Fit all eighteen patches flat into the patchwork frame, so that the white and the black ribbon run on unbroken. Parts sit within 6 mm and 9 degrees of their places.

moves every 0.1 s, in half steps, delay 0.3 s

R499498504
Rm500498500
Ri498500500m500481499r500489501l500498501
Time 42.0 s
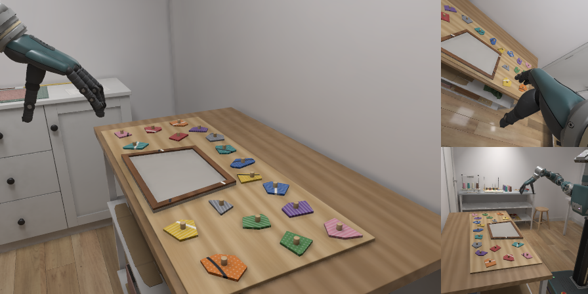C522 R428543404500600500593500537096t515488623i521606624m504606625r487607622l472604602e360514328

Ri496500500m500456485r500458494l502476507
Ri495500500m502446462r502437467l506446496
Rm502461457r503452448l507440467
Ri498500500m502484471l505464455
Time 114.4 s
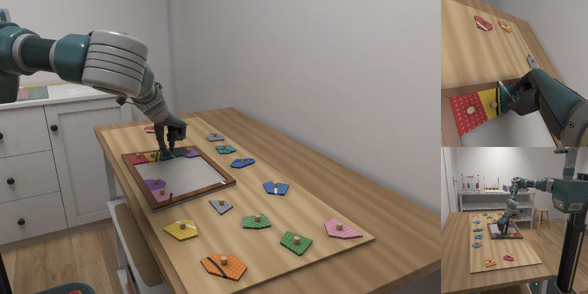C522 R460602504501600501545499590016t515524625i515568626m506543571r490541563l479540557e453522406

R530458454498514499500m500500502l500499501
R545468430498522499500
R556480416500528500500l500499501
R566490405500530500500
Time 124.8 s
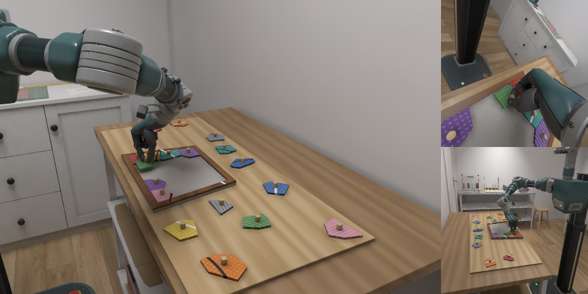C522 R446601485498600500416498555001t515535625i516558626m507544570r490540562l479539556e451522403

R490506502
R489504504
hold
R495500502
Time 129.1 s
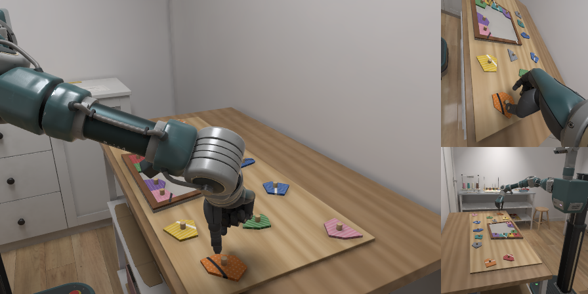C522 R499597382500600500525500597022t515521625i515573626m507543574r490540566l478539559e421522369

hold
hold
hold
hold
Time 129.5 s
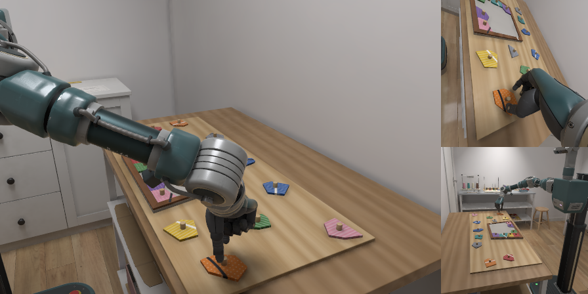C522 R499599381500600500525500597022t515521625i515573626m507543574r490540566l478539559e421522369

hold
R495496502
R494496504
hold
R497498503
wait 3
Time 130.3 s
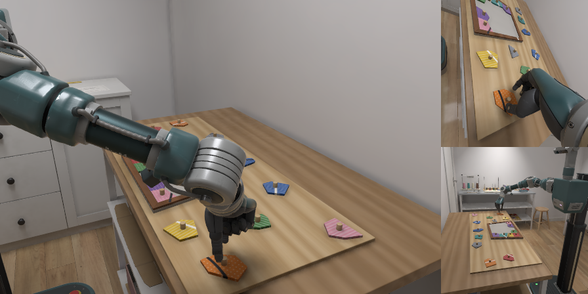C522 R499599382500600500525500597022t515521625i515573626m507543574r490540566l478539559e421522369

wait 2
R498506499501500498500t501506500i500494500
R501514498
R502520496503500499500t500506500i500493500
R501520498t500505500i500493500
R498518499t499505500i500493500
R497512501t500505500i501493500
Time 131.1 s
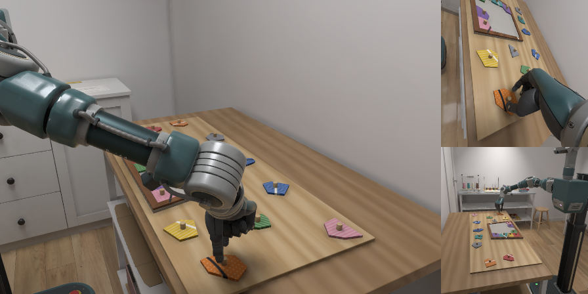C522 R499601381501600500525500597014t515526625i515567626m507543574r490540566l478539559e422523370

Rt500506500i501493500
Rt500506500i501493500
R497498503t500502499i500496499
Rt501504498i501494497m500500499r500500499l501500499
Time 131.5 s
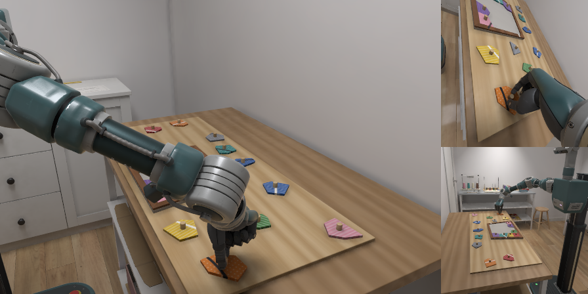C522 R499605381501600501525499597005t515532625i516560626m507543574r490540566l478539559e424524371

Rm500500497r500500498l501500498
Rr500500497l501500497
Rt500505499i500496499m500500497
hold
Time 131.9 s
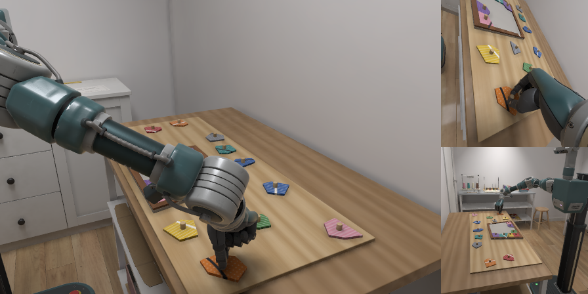C522 R499605381501600501525499597002t515533625i516556626m507543574r490540565l479539559e424524371

R497490501
R497482503
R496468505m500500499r500501499l500501499
R492458512501502498500
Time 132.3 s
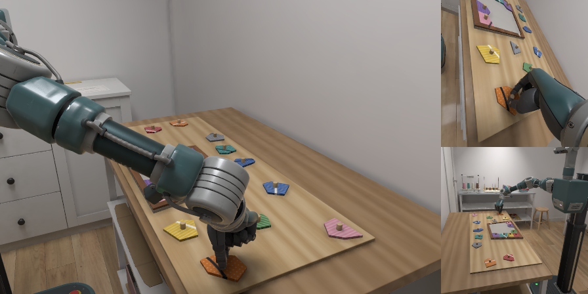C522 R499605381501600501525499597002t515534624i516557626m507544570r490540563l479539556e424524371

R487448529501506498500
R478448547500508500500
R471456573500512500500
R464468593500516500500
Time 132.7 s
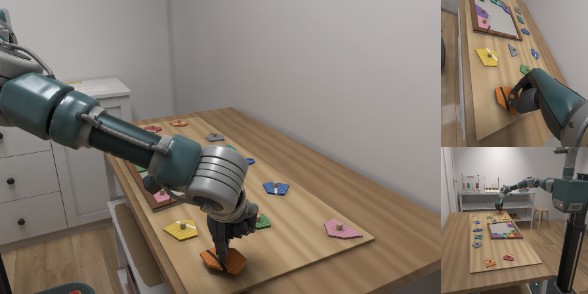C522 R499600382501600501525499597002t515534625i516557626m507544570r490541562l479540556e421523369

R457482610500520500500
R454492615500520500500
R452498619502522501500
R453498622502522501500
